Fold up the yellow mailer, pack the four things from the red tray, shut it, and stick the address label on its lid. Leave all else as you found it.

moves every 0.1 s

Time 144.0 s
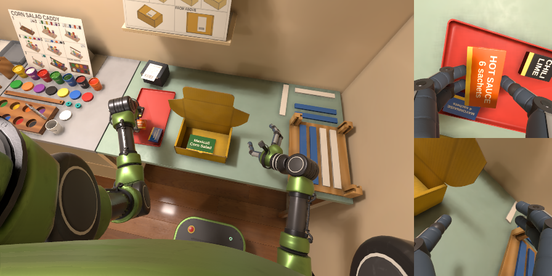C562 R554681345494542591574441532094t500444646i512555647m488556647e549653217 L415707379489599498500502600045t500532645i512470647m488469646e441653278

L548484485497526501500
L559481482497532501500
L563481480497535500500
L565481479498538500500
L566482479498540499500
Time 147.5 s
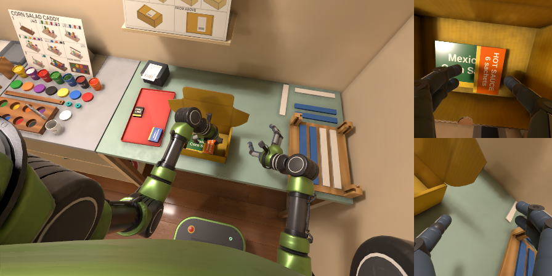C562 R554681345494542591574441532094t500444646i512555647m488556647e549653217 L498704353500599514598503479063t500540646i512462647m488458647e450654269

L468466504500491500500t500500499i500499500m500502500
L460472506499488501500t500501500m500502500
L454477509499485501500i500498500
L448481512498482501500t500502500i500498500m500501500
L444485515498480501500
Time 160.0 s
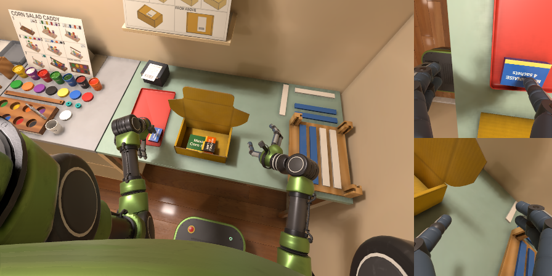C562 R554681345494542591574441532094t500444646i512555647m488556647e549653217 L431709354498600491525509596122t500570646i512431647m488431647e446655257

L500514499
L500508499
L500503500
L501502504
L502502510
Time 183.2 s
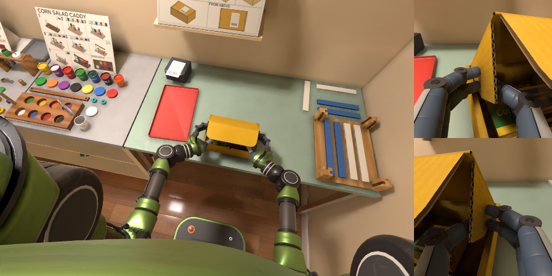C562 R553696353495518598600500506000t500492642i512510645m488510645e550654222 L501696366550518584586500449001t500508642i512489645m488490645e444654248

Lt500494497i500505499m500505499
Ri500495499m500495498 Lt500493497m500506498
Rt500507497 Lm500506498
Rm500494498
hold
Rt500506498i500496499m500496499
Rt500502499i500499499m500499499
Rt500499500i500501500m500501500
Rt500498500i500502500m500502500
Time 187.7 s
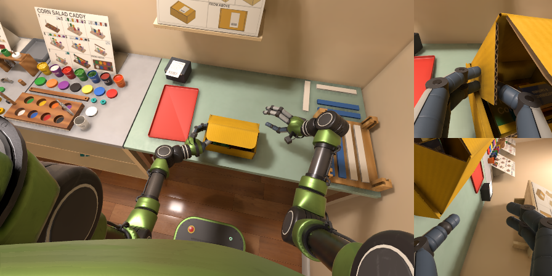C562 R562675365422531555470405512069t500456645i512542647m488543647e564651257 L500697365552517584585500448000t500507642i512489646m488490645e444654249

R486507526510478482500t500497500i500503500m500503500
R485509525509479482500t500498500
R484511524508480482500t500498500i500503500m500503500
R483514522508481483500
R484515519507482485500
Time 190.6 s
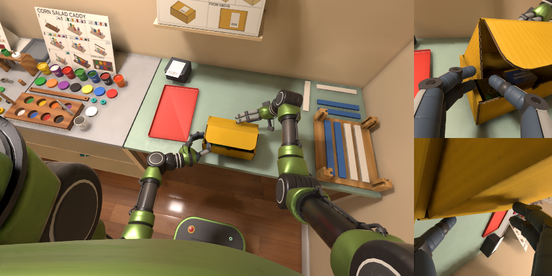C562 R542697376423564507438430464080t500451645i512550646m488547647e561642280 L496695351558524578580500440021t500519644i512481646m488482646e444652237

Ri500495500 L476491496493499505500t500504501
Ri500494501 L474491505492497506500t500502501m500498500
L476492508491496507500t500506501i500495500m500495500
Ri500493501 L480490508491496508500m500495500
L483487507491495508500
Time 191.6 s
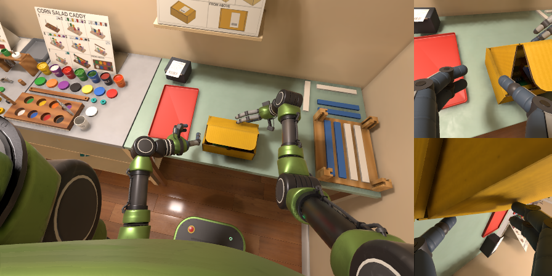C562 R542696376423564507438430465080t500451645i512549646m488547647e561642280 L482683354538555575588504452046t500532645i512469647m488469646e446652235

L504479494494491506500t500504500i500496500m500496500
Ri500491500 L507480491495491506500t500508500i500492500m500492500
L509482489496491505500t500504500i500496500m500496500
L512484488497490504500t500508500i500491500m500492500
L514486487498490504500t500503500i500496500m500496500
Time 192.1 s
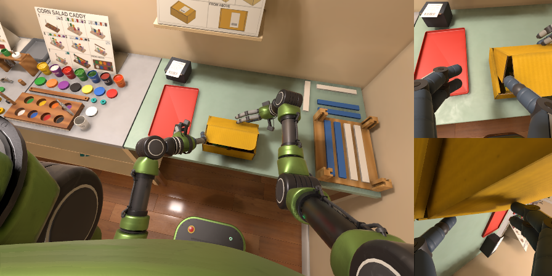C562 R542696376423564507438430465079t500451645i512548646m488547647e561642280 L485676350522563575593509465064t500541646i512460647m488460647e441651231

Ri500492501 L517488486500491504500t500509500i500491500m500491500
L519490485501492503500t500504500i500497500m500496500
L522493486502493502500t500509500i500491500m500491500
L524495486502494502500t500504500i500496500m500496500
L526498487503495501500t500509500i500491500m500491500
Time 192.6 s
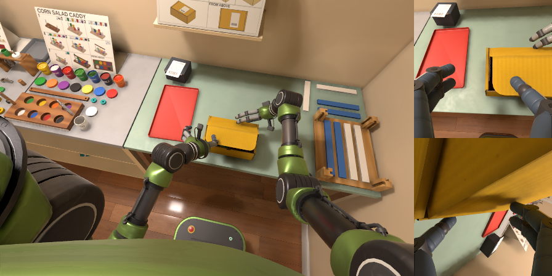C562 R542696376423564507438430465079t500451645i512547647m488547647e561642280 L494672345510562578596514477082t500550646i512451647m488451647e431649230

Ri500493500 L528499488504496501500t500504500i500496500m500496500
L530502489505497500500t500508500i500491500m500491500
L531504491506497500500t500504500i500496500m500496500
L532506492506498500500t500508500i500491500m500491500
Ri500494500 L532508493507499500500t500504500i500496500m500496500
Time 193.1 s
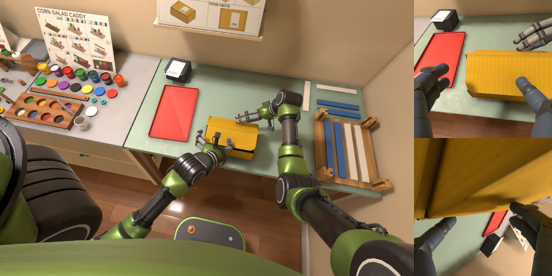C562 R542697376423564507438430464079t500451645i512547647m488547647e561642280 L507674341505556583597516483102t500560646i512441647m488441647e424650238

L532509494507499500500t500506500i500494500m500494500
L530510495507499500500
L521507497505500500500
hold
Ri500495499
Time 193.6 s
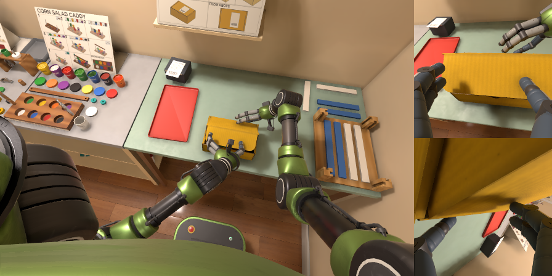C562 R542697376423564507438430464078t500451645i512546647m488547647e560642280 L517677339505549587597517485110t500564646i512437647m488437647e425652245

hold
hold
R500500498i500496500 L500508498502499500500
R499500497501499499500i500497500 L500516498504499499500
R498500496 L501523502508500499500
R497499496500498500500i500498500 L501523508511501499500
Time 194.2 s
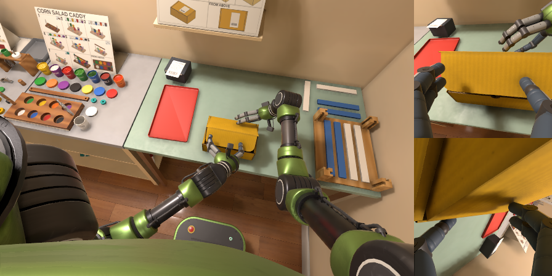C562 R542697375424564507438431464077t500451645i512544646m488547647e560643279 L517682340505544590598517487110t500564646i512437647m488437647e425651245

R498499496i500499501 L502521513513502499500
Ri500501501 L503516516512502499500
Ri500502501 L502510512509501499500
R500500499i500503500
Ri500503500
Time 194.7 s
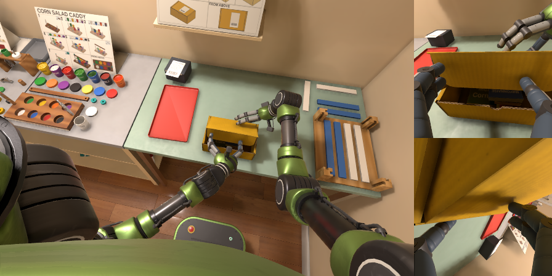C562 R541697375423564506439430463078t500451645i512545647m488547647e560643280 L518687345508531595598517487111t500565646i512437647m488437647e427652246

Ri500503500 L500500501
Ri500503500 Lt500499500
Ri500503500
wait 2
Lt500499500
hold
R500500499
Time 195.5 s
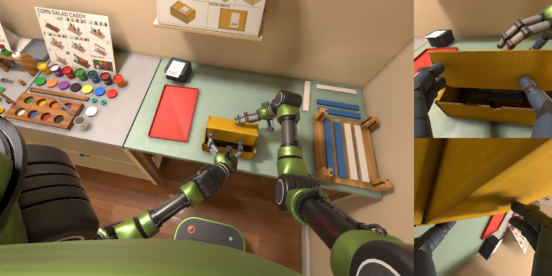C562 R541697375423564506439430463079t500451645i512549647m488547647e560643280 L518688345508531595598517487110t500564645i512437647m488437647e427652246

Lt500499500
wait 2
R500500498503498499500i500499500 L500502499
R500500498505497499500 L500504498t500498500
R500501496506495499500 L499507497
R501502495506495500500 L499509497
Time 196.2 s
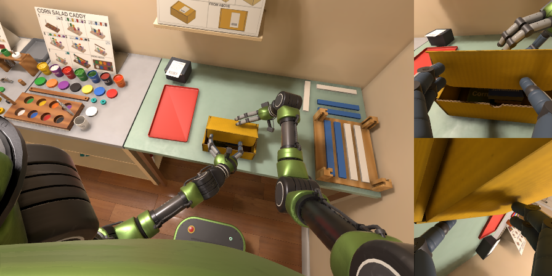C562 R541697374424564506439433458080t500451645i512549647m488547647e560643278 L518689344508531595598517487110t500564645i512437647m488437647e427652246

R501502495506494500500i500498499 L499510497t500499501
R501502495507494499500 L499509497
R501502495507494499500i500497500 L499510497
R501502495507494499500i500497500 L500510498t500498501
R501502495506494500500 L500508498
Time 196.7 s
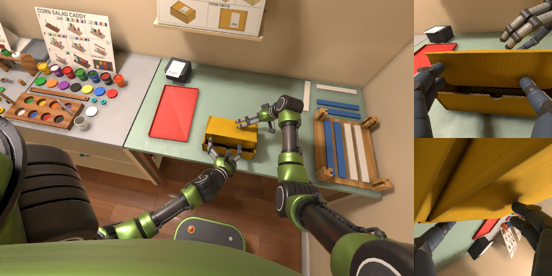C562 R542698373424564506443437447080t500451645i512549646m488547647e560645275 L518694343508531595598517487110t500564645i512437647m488437647e427652246

R501502496505495500500i500496501 L499505497i500499500
R501501497504497500500 L495500488t500495501i500502500m500502500
L491496479t500492502i500505501m500505501
Ri500495500 L488492477t500487502i500509502m500509502
R499501497501499499500i500495500 L487491481t500490501i500507501m500507501
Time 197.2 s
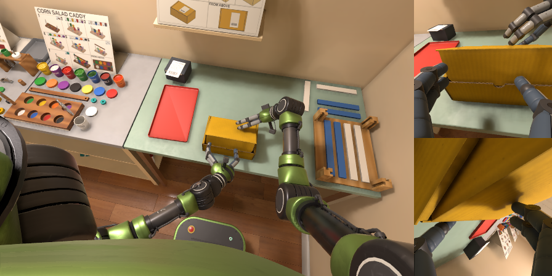C562 R542698372423564506445439443080t500451645i512549646m488547647e560646274 L515693337507531595598517487095t500555647i512443648m488443648e422651245

R500502496504497499500 L488490486t500491500i500507500m500507500
R501503495507494499500 L488490487t500504498i500497498m500498498
R502504494509492499500i500495500 L488490488t500503498i500500498m500500498
R503504494510491499500 L489491488i500497499m500497499
R503504495511491499500 L492494492t500496500i500503500m500503500
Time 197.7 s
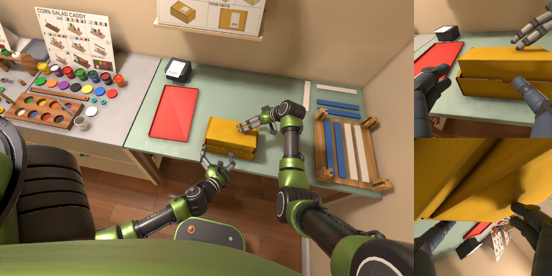C562 R543699371423564506450446432079t500451645i512548646m488547647e560647272 L509689332507531595598517487092t500554646i512444647m488445647e414648242

R503504495511491499500i500495501 L496497495t500501500i500502500m500502500
R503504495511492499500 Lt500496500i500504500m500504500
R503504495510492499500 Lt500502500i500501500m500501500
R502502496507494499500
Ri500497500
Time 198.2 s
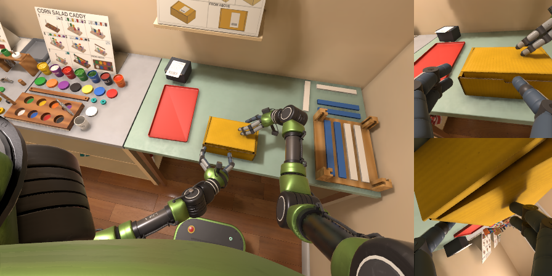C562 R544700370424564506458457420078t500451645i512546647m488547647e561648268 L508689331507531595598517487089t500553646i512447647m488447647e413647242

hold
R500501498501500500500i500498500
hold
Ri500499500
hold
R500501498501499500500
R502502496504497500500
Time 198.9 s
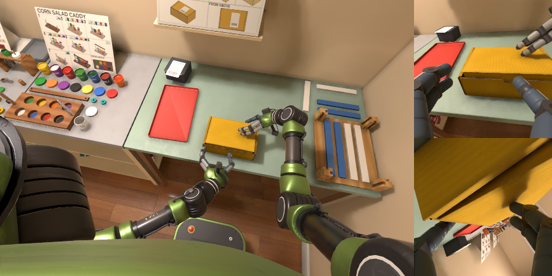C562 R544700370424564506458458420078t500451645i512546647m488547647e561648268 L509689331507531595598517487090t500554646i512447647m488447647e413647242

R505503493507495499500i500500499
R506504493510493499500
R504504494510493499500
R502503496508495499500
hold
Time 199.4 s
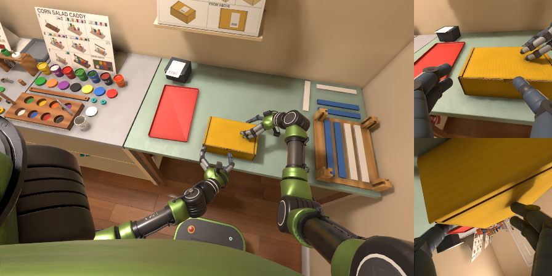C562 R545701368424564507465468412079t500451645i512548646m488547647e561649265 L508689331507531595598517487090t500554646i512447647m488447647e413647242

Ri500499501
hold
hold
R504494503498504504500 L489499511503498508500t500499500i500501500m500501500
R508486506496510508500t500501500 L478498523505496516500t500495500i500504500m500504500
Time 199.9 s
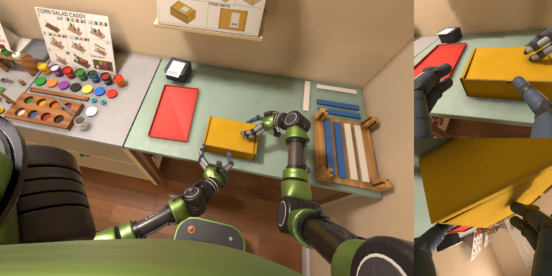C562 R546700368422563508464467413079t500451645i512547647m488547647e561649265 L507689333504529596597522489089t500554646i512447647m488448647e413647242

R511480508493514511500t500505500i500497500m500497500 L469497532506495523500t500496500
R511479505492516512500t500509500i500494500m500494500 L466496536506495526500
R510480501490517513500t500502500i500499500m500498500 L464497538505496527500t500498500i500503500m500503500
R510482496489517515500t500506500i500494500m500495500 L462497541503498528500t500498500i500502500
R509484492487518516500t500499500i500499500m500499500 L461498543502500528500t500493500i500505500m500505500
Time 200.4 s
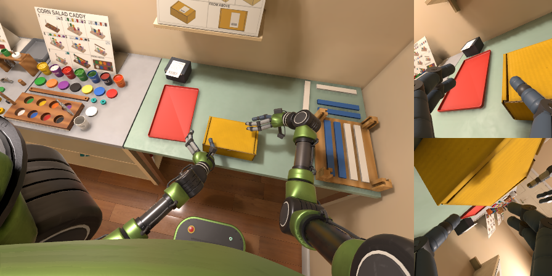C562 R550692370415548521452447430067t500458646i512542647m488543647e563649264 L490688351489520597581559497080t500549646i512452647m488452647e422649236

R508486488486518517500t500501500i500497500m500497500 L460498545501502528500t500496500i500505500m500505500
R508487485485519518500 L460500547501504527500t500496500i500505500m500505500
R507489482484519519500t500502500i500497500m500497500 L460501549500505526500t500496500i500505500m500505500
R507489481483520519500t500504500 L460503550499507525500t500496500i500505500m500505500
R506490480483521519500t500503500i500497500m500497500 L460504551499509524500t500495500i500505500m500505500
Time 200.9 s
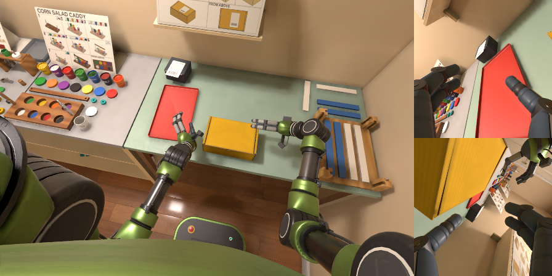C562 R554686363413530539455420461062t500460646i512539647m488540647e562652256 L473688373490514598551586493065t500542646i512459647m488460647e437652239

R506490480482521519500t500503500 L460506551499511523500t500495500i500505500m500505500
R506491481482521520500t500507499i500494499m500494499 L462506551499513521500i500502500m500502500
R507491481482521520500t500501500i500499500m500499500 L464507551499514519500t500497500i500503500m500503500
R507491481482522520500t500505500i500496500m500496500 L465508551498515518500t500497500
R507491482482522519500t500501500 L467509550498515516500t500493498i500506499m500506499
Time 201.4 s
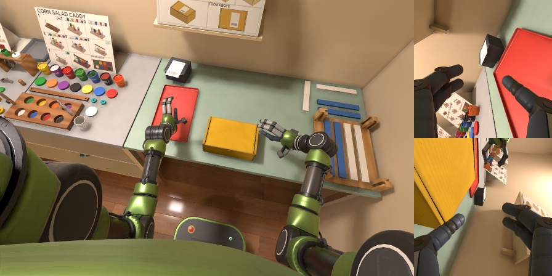C562 R557682355423518560476403498053t500465645i512535647m488536646e558654245 L457692397506514599521597485056t500536646i512464647m488464647e445655256

R506491483482521518500t500504500 L470509549499516515500t500495500i500505500m500505500
R506491484483521518500t500501500i500497500m500497500 L473509547499516513500t500495500i500505500m500505500
R507491485484521518500t500503500 L475509545498516512500t500496500i500505500m500504500
R507491486484520517500t500507499i500494499m500494499 L477508542498515510500t500495500i500505500m500505500
R507490487485519516500t500501500i500499500m500499500 L479506537498514509500i500505500m500505500
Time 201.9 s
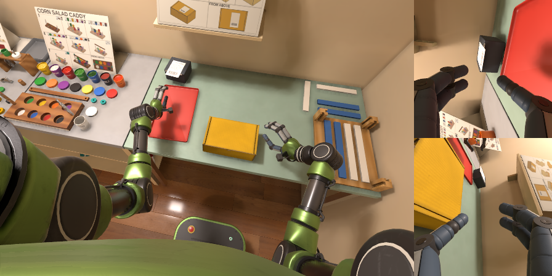C562 R561678349441518578507404527042t500471645i512530646m488531646e554655235 L447696418527519594498598481040t500528645i512471646m488471646e443652282

R507490488486518515500t500503500i500496500m500497500 L486503524499510506500t500497500i500502500m500502500
R507492488487516514500t500500501i500498500m500498500 L493501511499505503500t500499500i500502500m500502500
R505494492491511510500t500504500i500497500m500497500 Lt500496499i500503499m500503499
Rt500499500i500499500 Lt500501500i500501500m500501500
R501499498t500499500 Lt500501500
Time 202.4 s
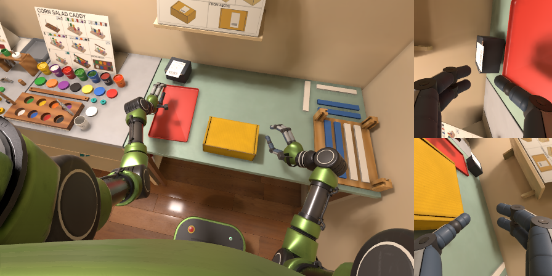C562 R563675346453521586527411537039t500472645i512528646m488528646e551655230 L444697422532521592493598480035t500526645i512474646m488475646e441649291

hold
hold
B501500500
B508500500
B520500500
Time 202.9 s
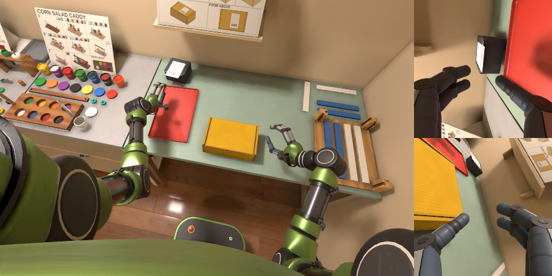C562 R563675347453521586527411537039t500471645i512528646m488528646e552655231 L444697423532521592493598481036t500527645i512474646m488474646e441649291

B531499501
B536499501
B532499500
L501500501 B520500500
hold
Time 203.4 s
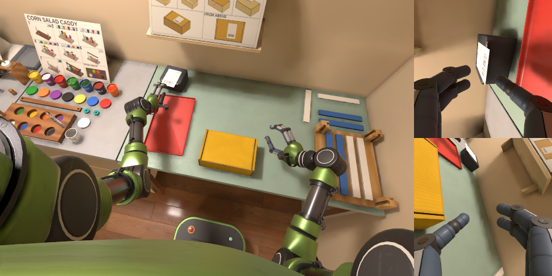C562 R562676344452522585528412538039t500471645i512528646m488528646e550654225 L444698420532522592493598479036t500527645i512474646m488474646e439649286

hold
hold
hold
hold
hold
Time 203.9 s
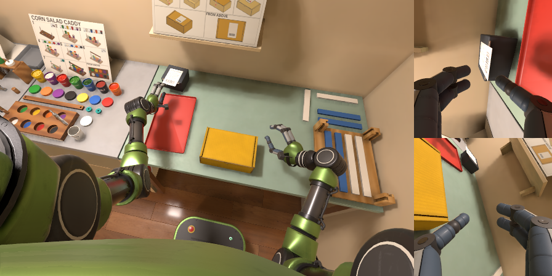C562 R563675347453521586527411537039t500471645i512528646m488528646e552655231 L444697423532521592493598480036t500527645i512474646m488474646e441649292

hold
hold
hold
hold
hold
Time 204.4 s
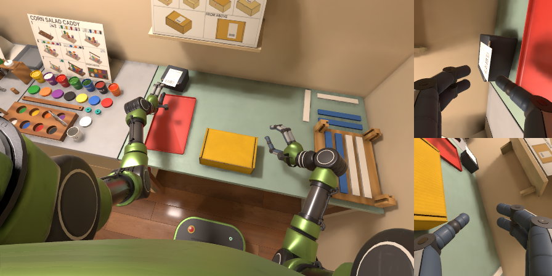C562 R563675346453521586527411537039t500471645i512528646m488528646e551655230 L444697422532521592493598480036t500527645i512474646m488474646e441649291

hold
L505507513
L508512524t500496500i500503500m500503500
L510513529t500498500
L509510527t500496500i500505500m500504500
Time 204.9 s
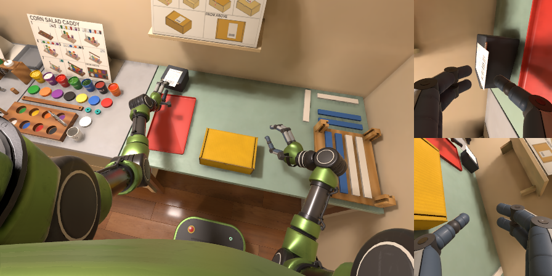C562 R563676346453521585527411537039t500471645i512528646m488528646e551655230 L447701430532521592493598480032t500525645i512476646m488476646e440646298

R500499498 L508507524t500496500i500504500m500504500
L507504521i500504500m500504500
L504501514i500502500m500502500
L502500506t500494498i500505499m500505499
Lt500499500i500501500m500501500
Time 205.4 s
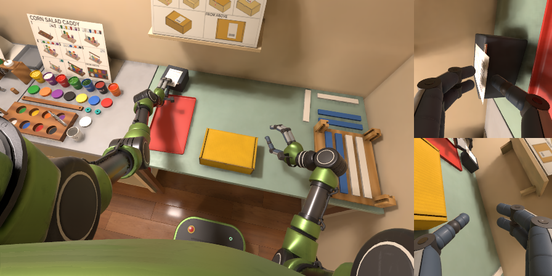C562 R563675346453521585527411537039t500471645i512528646m488528646e551655230 L449703437532521592493598480020t500519644i512482646m488482646e440639310

Lt500495499i500504499m500504499
Lt500498502i500503501m500503501
Lt500498501
Lt500497501i500503501m500503501
Lt500495500i500505500m500505500
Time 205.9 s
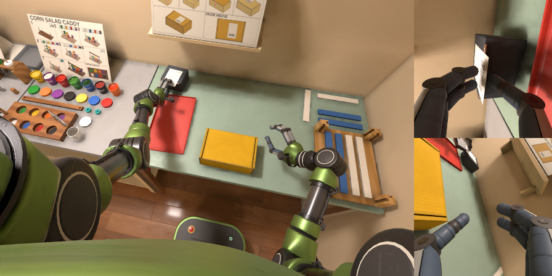C562 R563675346453521585527411537039t500471645i512528646m488528646e551655230 L449703437532521592493598480013t500515645i512485647m488485647e441639310

Lt500495500i500506500m500505500
Lt500495500i500506500m500506500
Lt500495500i500506500m500505500
Lt500495500i500506500m500506500
Lt500499500i500502500m500501500
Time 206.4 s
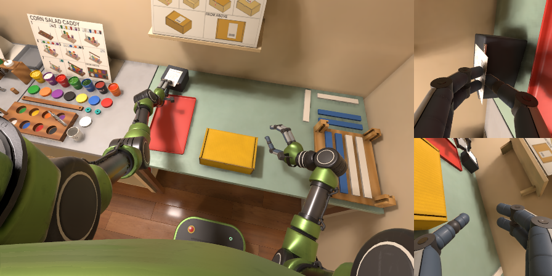C562 R563675346453521585527411537039t500471645i512528646m488528646e551655230 L449703437532521592493598480000t500508646i512493647m488492647e441639310

Lt500495498i500505498m500504498
Lt500490495i500508496m500507496
L500498499t500488493i500510495m500509495
L500494498t500489494
L500489498t500489494i500510495m500509496
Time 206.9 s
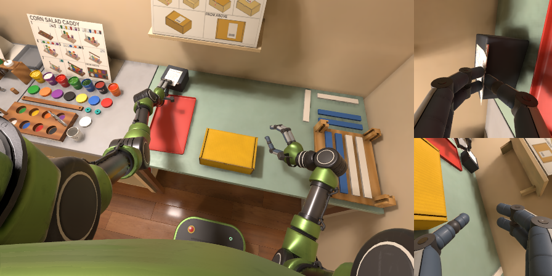C562 R563675346453521585527411537039t500471645i512528646m488528646e551655230 L449702437532521592493598480000t500507644i512494646m488494646e440639310

L500484499t500489495m500509497
L500480500
L501475500
L501471500
L500468498
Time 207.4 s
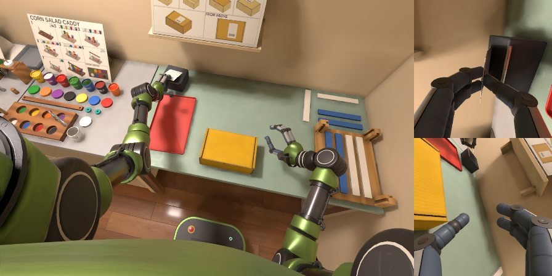C562 R563675346453521585527411537039t500471645i512528646m488528646e551655230 L450692438532521592493598480000t500506644i512494646m488494646e441642307

L499466494
L497464491
L497466490
L498475493
hold
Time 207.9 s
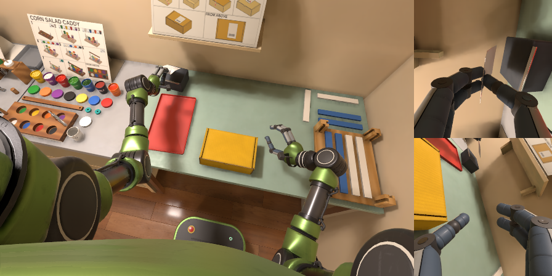C562 R563675346453521585527411537039t500471645i512528646m488528646e551655230 L449679435532521592493598480000t500506644i512494646m488494646e441645301

L500496498
hold
hold
R498501499496504502500t500501500 L505498482501498501500
R496502499491509504500 L511498464502496501500
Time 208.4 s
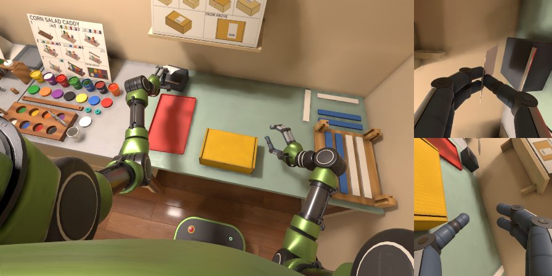C562 R563676346455523586530413539039t500471645i512528646m488528646e551655229 L449679432531521593493598480000t500506644i512494646m488494646e441645299

R495503499488513506500t500504499i500497500m500498500 L516498449502495501500
R495502499486514507500t500501500i500498500 L518497443502495501500
R495503500486515507500t500503500i500497500m500498500 L519496441501495501500
R494503501485515507500t500500501i500499500 L521496440500495501500
R494504502485516507500 L523496439500495501500
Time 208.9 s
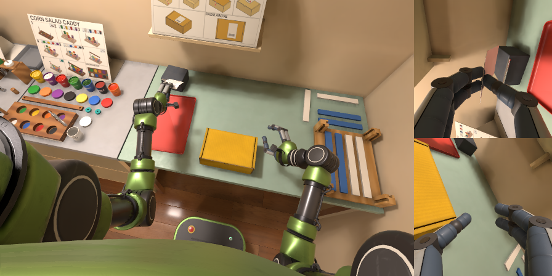C562 R561678347471538588548426548034t500474646i512525646m488526646e551655228 L457677407523520595493598481000t500506644i512494646m488494646e445654274

R494504501485516507500t500501500 L524497438500495501500t500490496m500510496
R494504501485516507500t500500499 L526496438500496501500
R494504501484516507500t500501499m500501500 L527495439499496501500
R494503501484517507500i500499500m500499500 L529496441
R494503501484517507500t500499500i500501500m500501500 L531497444499498500500
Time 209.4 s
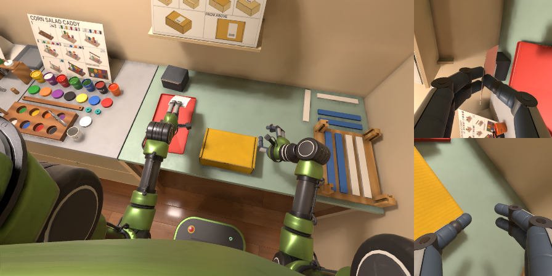C562 R558680348488556582568445548033t500474645i512525646m488526646e552655229 L469676380516522596492597479000t500507645i512494646m488494646e444654248

R494504501485517507500t500503500i500498500m500498500 L534498447
R494504502485518507500t500501500m500498500 L536498449499501500500
R493504502484518507500t500502500 L538499453499502499500
R493503501484518507500m500498500 L539500456
R493503502484517507500t500503500i500498500 L541502460500503499500
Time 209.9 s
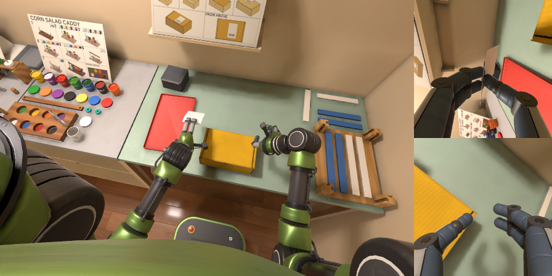C562 R556682349501574568585464538030t500476645i512523646m488523646e553655235 L485676358517524596493597477000t500507645i512494646m488494646e433651236

R494504501484517507500t500501500i500499500m500498500 L542504463500504499500
R494504502484518507500t500502500i500498500m500498500 L544505467501504498500
R494504502485518507500t500500501 L546507470501503498500
R494504502485518507500t500503500i500498500 L547508473501503498500
R494504502485517508500t500500501i500499500 L547510475
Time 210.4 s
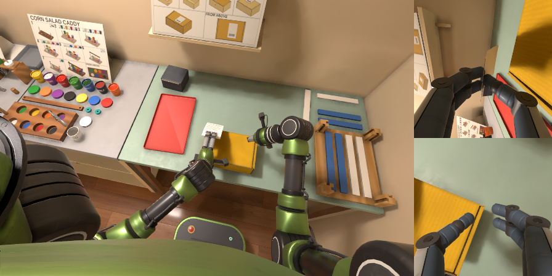C562 R554685350508588547596481519025t500479645i512521646m488521646e555654243 L505679344522522595494598479000t500507645i512494646m488494646e425651242

R494504502484517508500 L547512477501502499500
R495504502484517507500t500499500i500501500m500501500 L546514479501501499500
R495504502485517507500i500500501m500499501 L545515480501500499500
R495504502485516507500t500501500i500499501m500498501 L541516482
R495503502486516506500t500504499i500498500m500498500 L528517487
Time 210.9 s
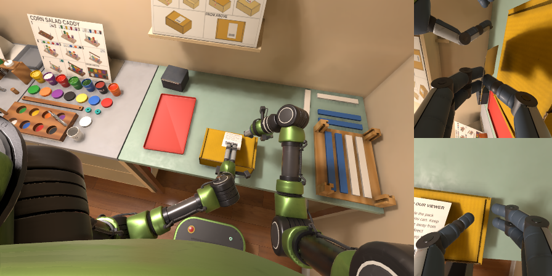C562 R551687350506597522600495497025t500479646i512521647m488520647e555653253 L525686335522520595495598480000t500507645i512494646m488494646e432654253

R495503501486515506500t500501500m500498500 L513517493
R495503501486515506500 L502517498
R496503501488513505500 L499515499
R497502501492509503500 L499510499
R498500500496505502500
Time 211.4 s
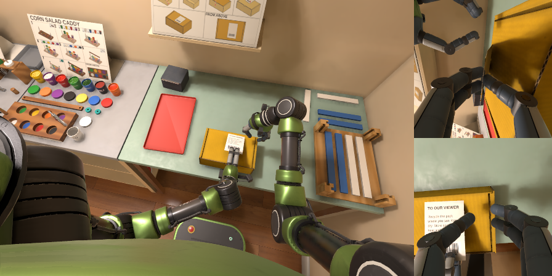C562 R549689351501600504598500478022t500480645i512519646m488519647e556651260 L526692334522521595495598480000t500507645i512494646m488494647e434654254

Li500509496m500510495
hold
hold
R489502502
R477504505
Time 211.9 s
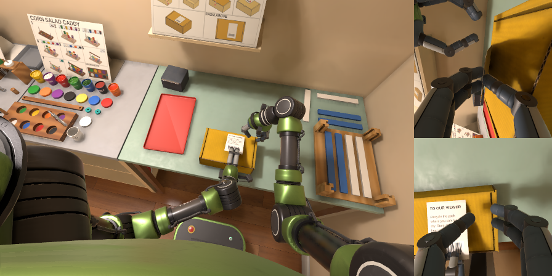C562 R547689351500600503597500477022t500480645i512519646m488519647e556651261 L526692334523521595495598480000t500507645i512494646m488494646e434654255

R467506507
R465506508
R465506508
R468507507
R478512504
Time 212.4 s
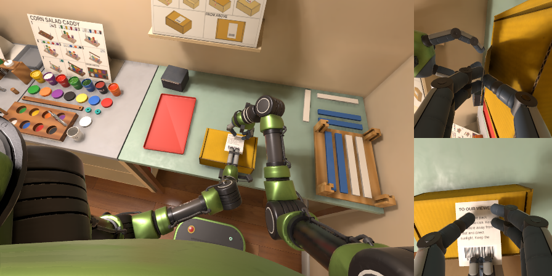C562 R533693355501600503597500477022t500480645i512519646m488519647e553650264 L526692334522521595495598480000t500507645i512494646m488494646e434654254

R489517501
R497518499
R499515498
R500509499
R500505499
